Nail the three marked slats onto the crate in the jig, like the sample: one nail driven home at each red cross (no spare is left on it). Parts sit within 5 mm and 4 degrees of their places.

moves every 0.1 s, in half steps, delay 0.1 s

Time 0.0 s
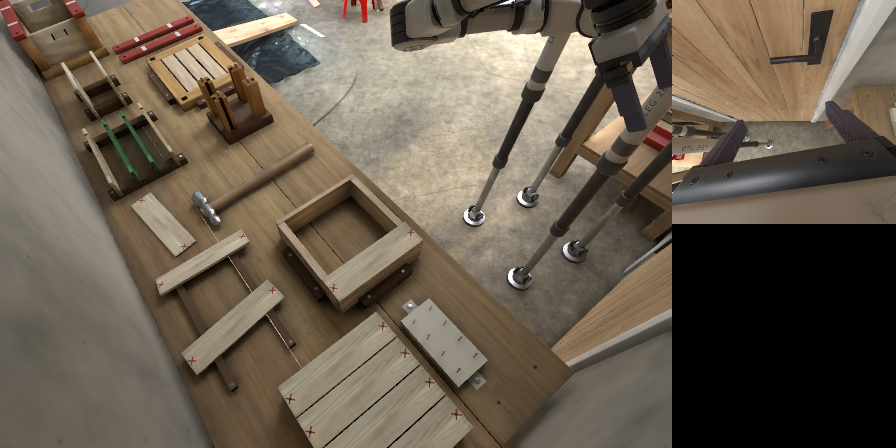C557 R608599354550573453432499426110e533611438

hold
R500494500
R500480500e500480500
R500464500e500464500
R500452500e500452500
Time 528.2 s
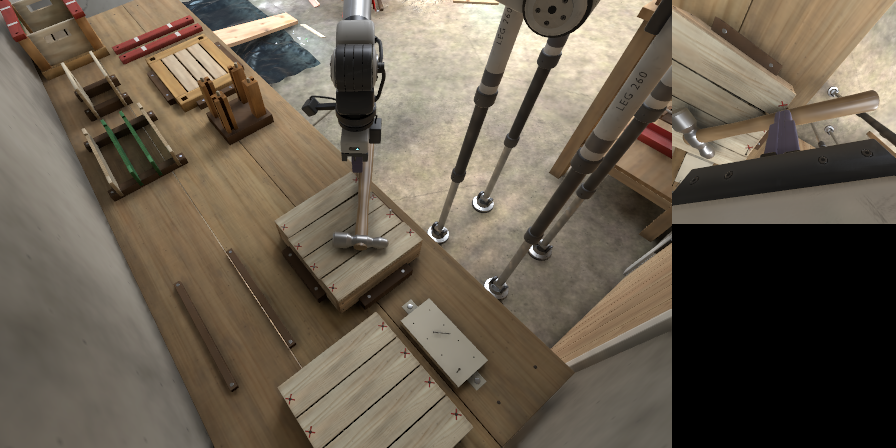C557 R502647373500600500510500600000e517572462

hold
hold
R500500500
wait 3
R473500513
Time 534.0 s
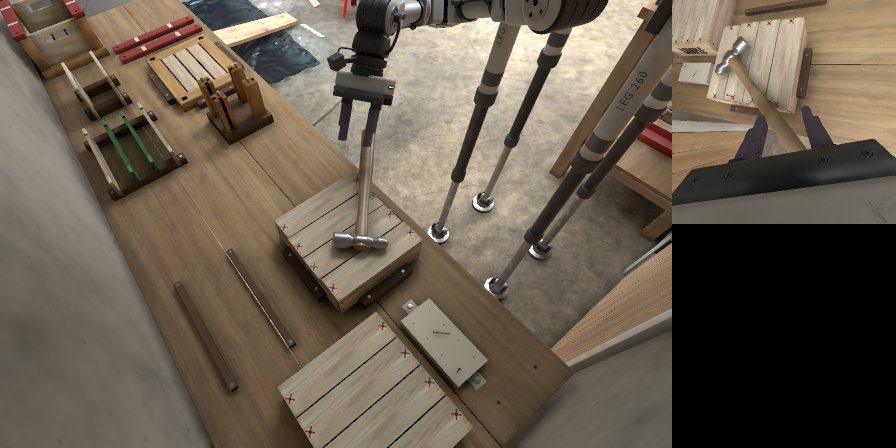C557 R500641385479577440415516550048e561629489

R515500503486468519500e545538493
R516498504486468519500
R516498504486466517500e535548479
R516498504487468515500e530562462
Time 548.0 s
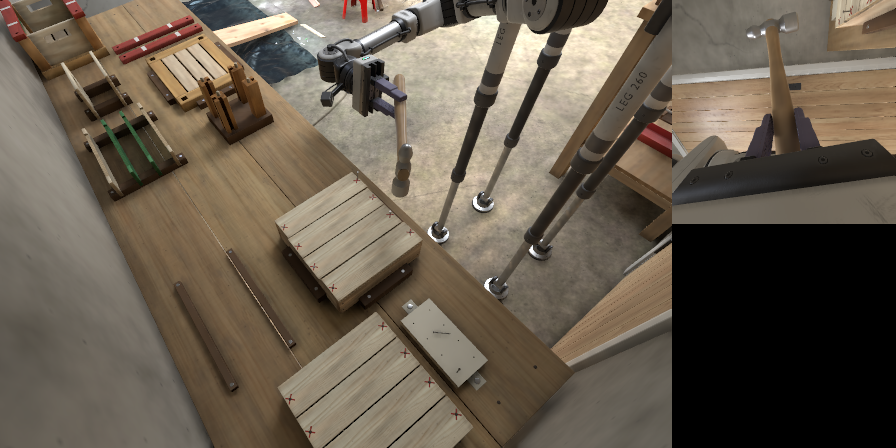C557 R524628395561491421495599485030e566629491

Re474430519
R509466509486504499500
R521420522468510497500e550496519
R511496515493512493500e538494515
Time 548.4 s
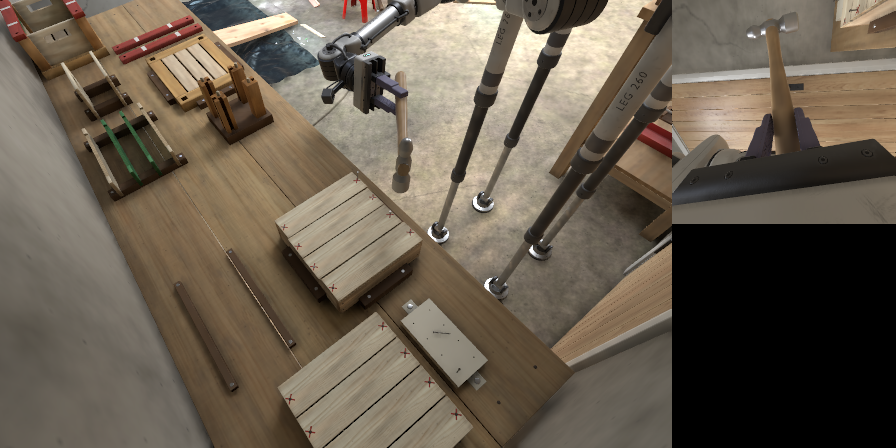C557 R525624396559487420495598480030e562616495

R479664492554508487500e470474498
R471676482561502487500e448478490
R495518489503498500500e491504496
R520380502460500508500e540518509
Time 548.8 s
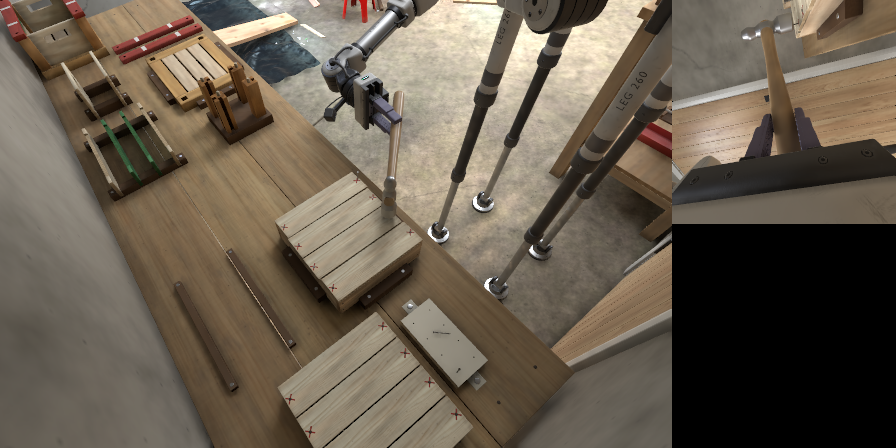C557 R523642395555498416501600499030e561613496

R530330517445500512500e553520511
R508454513478500504500e523520502
R474648491546500491500e457490488
R471672482555500488500e445482487
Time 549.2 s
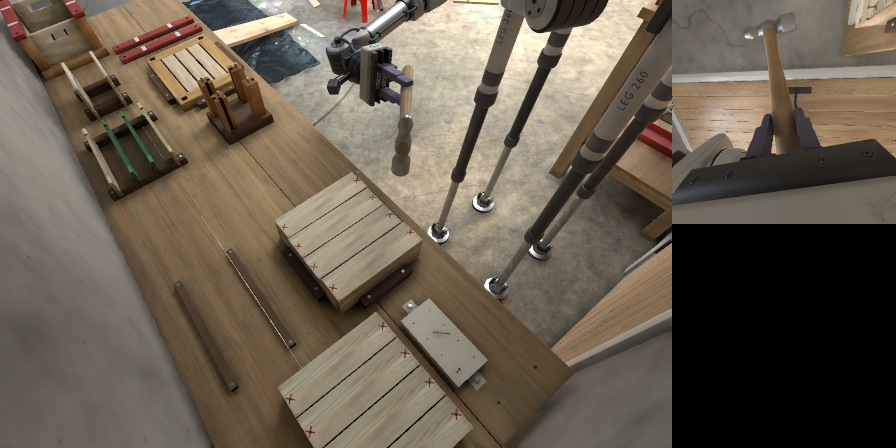C557 R526626397555487417497598482030e568615497

R497518490506500499500e492502497
R520380502460502508500e541522508
R529332518445500512500e553520511
R508454513478500504500e522518501
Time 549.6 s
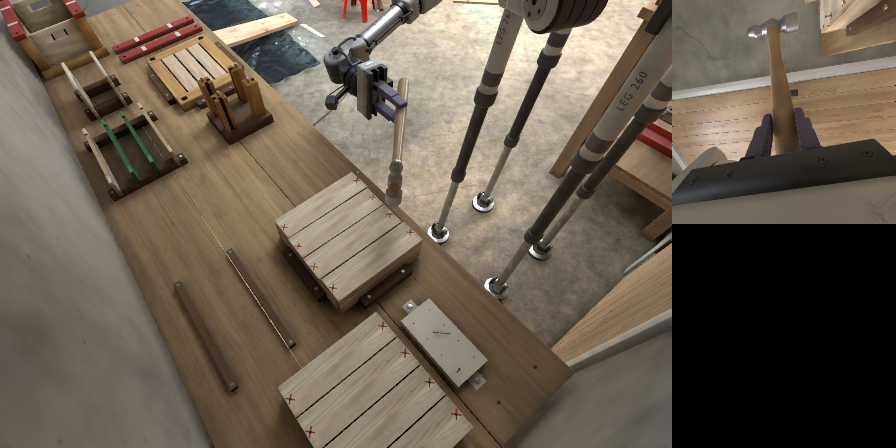C557 R526627395555490417497599486030e564614497

R475648490546500491500
R471672479557500486500
R497518490504500498500
R519380504460502508500
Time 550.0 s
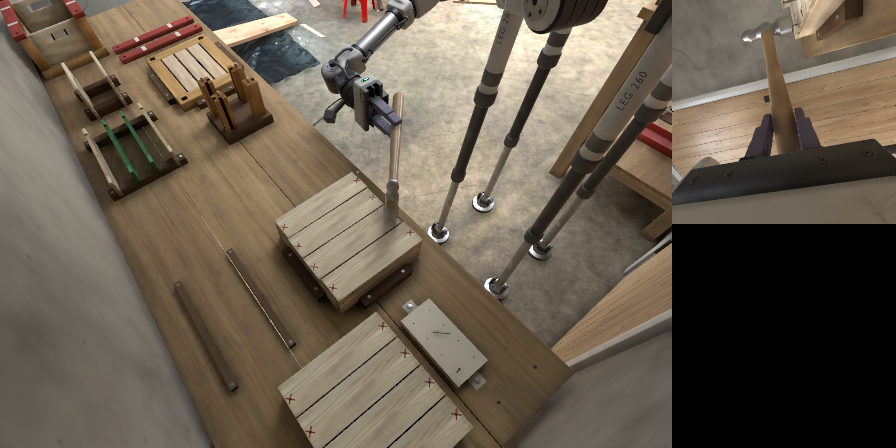C557 R523642394555499417501600499030e561614495

R529332518445502512500
R508454513478500504500
R477648491546500491500e450478491
R471672482558500488500e437464492
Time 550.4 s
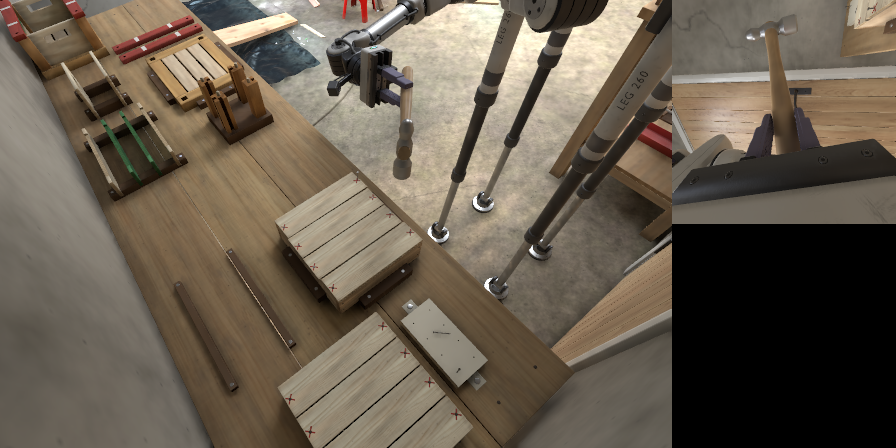C557 R526626396554487417497598483030e568618497

R497518490506498499500e487494498
R512412497471500506500e526518504
R514410501473500507500e526514504
R506452502478500504500
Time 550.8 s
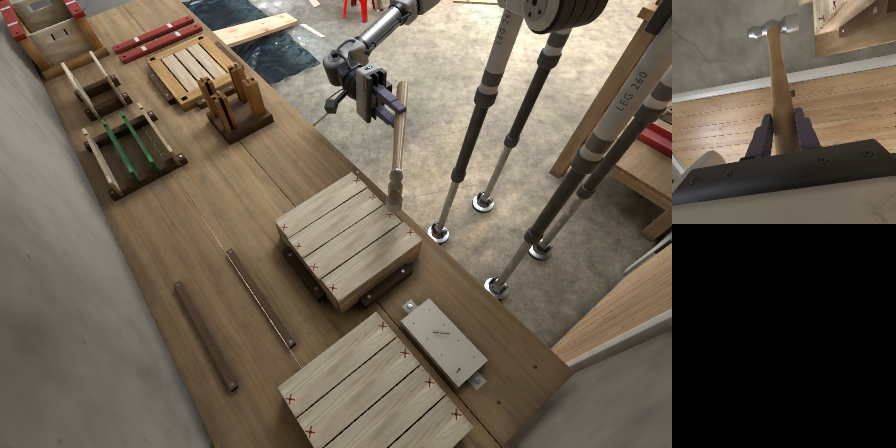C557 R525632394555494416498600491030e563614496

hold
R500494500
hold
R502498501493500500500
hold
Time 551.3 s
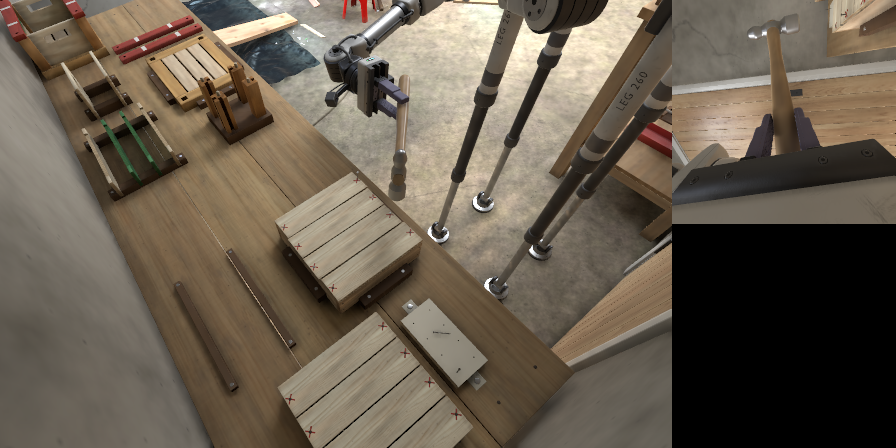C557 R525628394555490417497599487030e565615496

R500498500493500500500
hold
R500496500
R505466511483502503500
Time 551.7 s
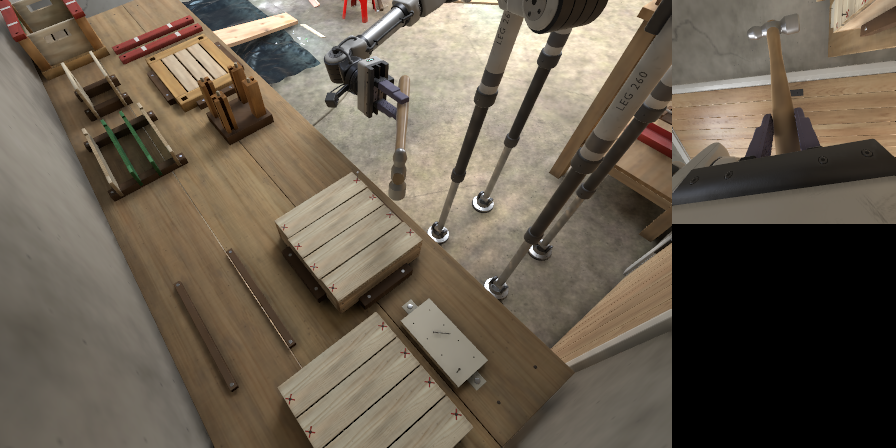C557 R525628394555489417497599485030e565616496

R515420528464504506500
R502498521490502503500
R476664495552500493500e454470496
R471676482561500490500e439458496
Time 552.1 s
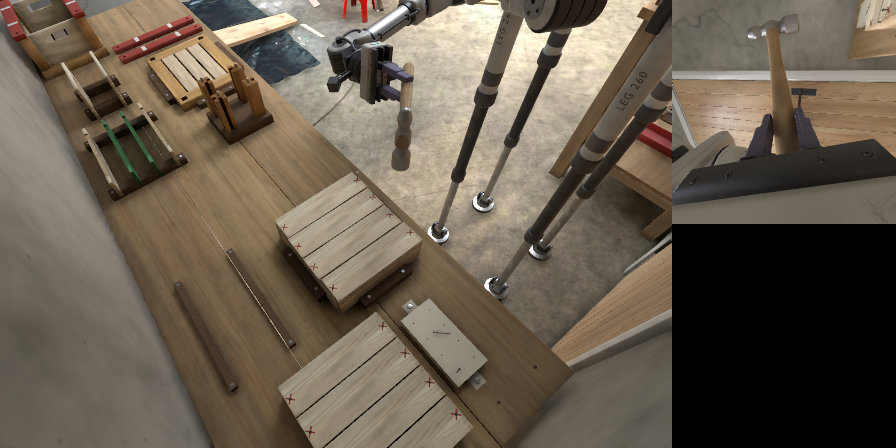C557 R527622397554482418494597475030e570619497

R495518489504500501500e493496500
R518380503457502508500e543526506
R529330518443500511500e556528508
R509454514478500504500e523516502
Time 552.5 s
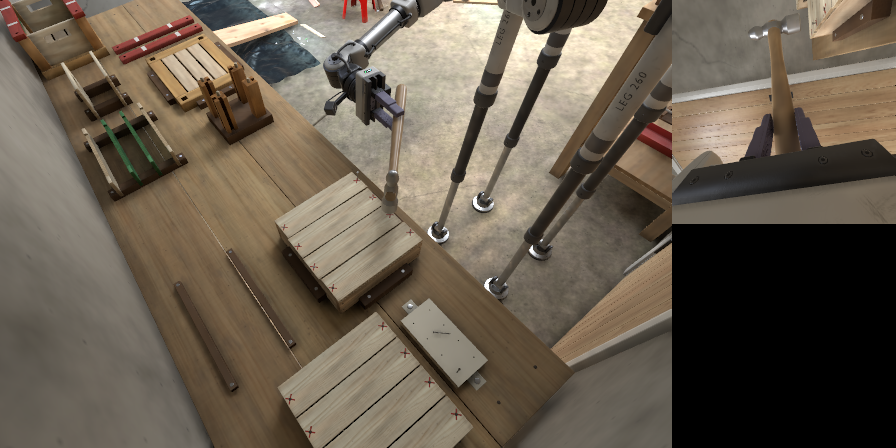C557 R525632395553493416496599489030e565615497

R476650492546500491500e457484491
R471672482557500489500e445478490
R495516489506500499500e490500497
R519378504460502508500e541520508
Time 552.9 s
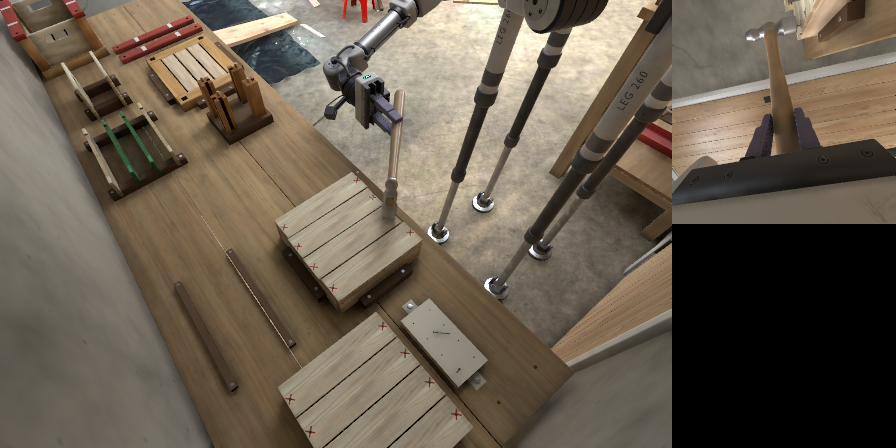C557 R523643395554500416499600500030e562614496

R529330521441500510500e556526508
R509454514476500502500e523522499
R475652490546500491500e455488490
R471674482558500488500e443476491
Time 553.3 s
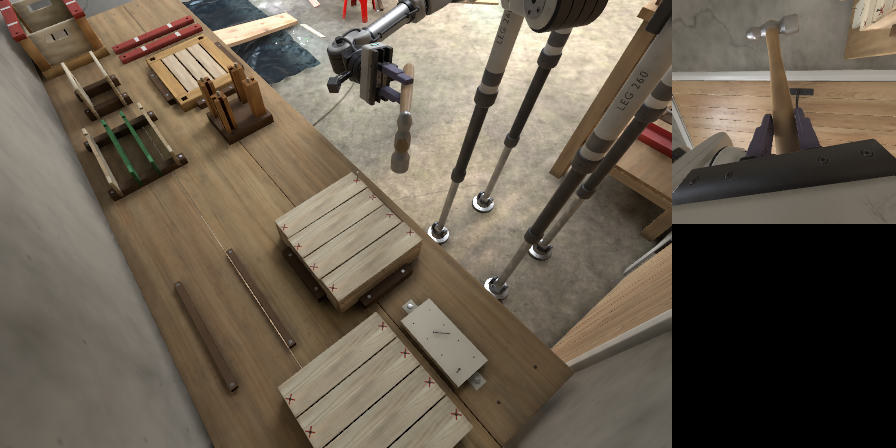C557 R527622397554483417494597476030e569617497

R495518489506500499500e490498497
R519380504459502510500e543524506
R528332520443500511500e556526508
R508454516476500502500e522518501
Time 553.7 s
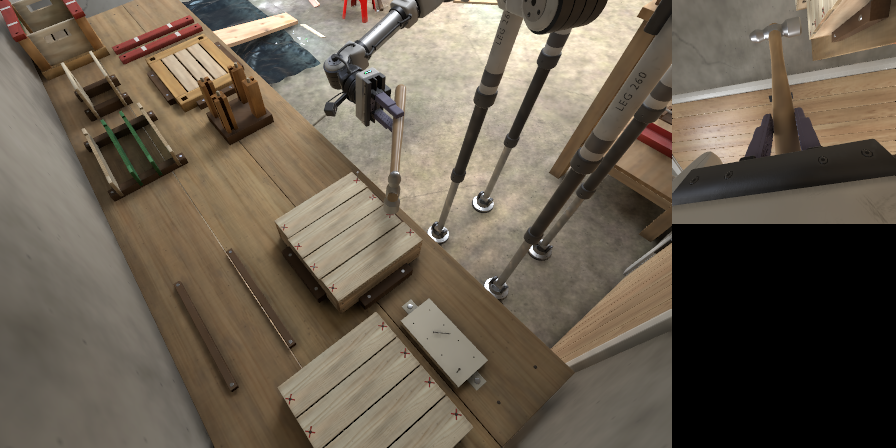C557 R525633395553493416496599490030e565615497

R477648491546500491500e457486491
R471672482557500489500e445478490
R495518489506500499500e490498497
R519380504460502508500e540520506
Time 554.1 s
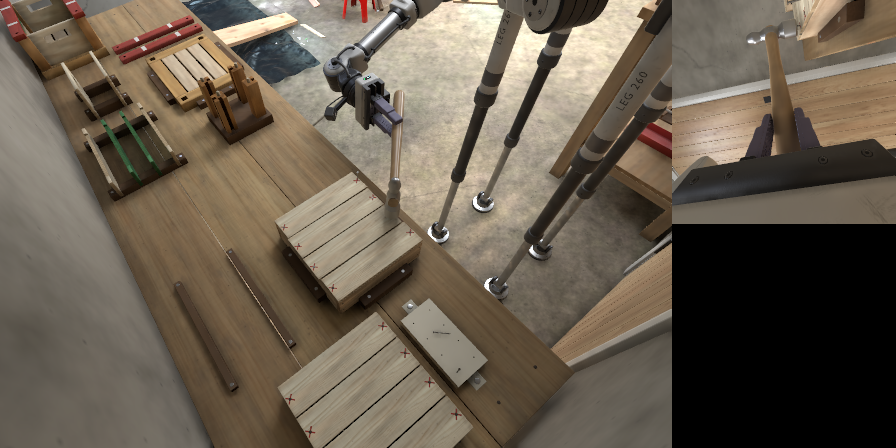C557 R523643395554500416499600499030e562615495

R529330521443500511500e556526508
R509452514478500504500e522516501
R477650491546500491500e455486490
R471672482558500488500e444480489
